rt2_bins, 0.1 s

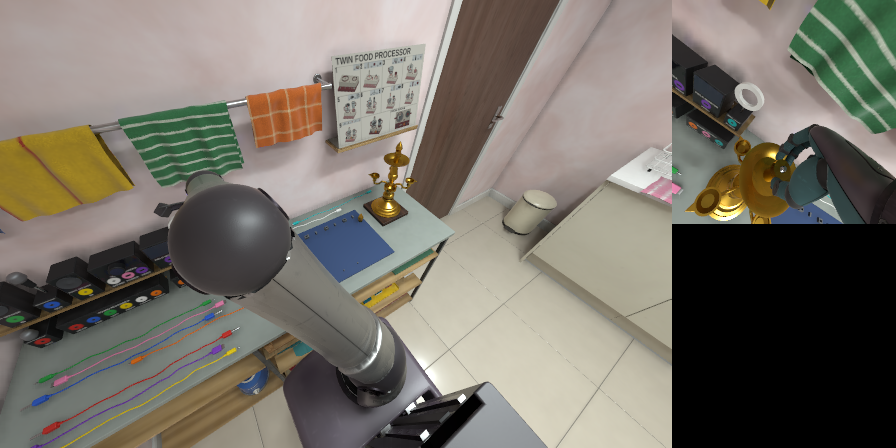R 596 172 1141, -1 1 -100, 100 1 -1, 23, tips 15 28 124, 24 65 125, 6 66 125, -10 40 62, -21 40 56. Base. Camera 10 113 1655, 58 -35 -74, -52 -86 0

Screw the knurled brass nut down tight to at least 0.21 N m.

0 128 127 128 128 127 88 234 128 129 128 128 127 128 128 128 128 128 128 128 128 128 128 128 128 128
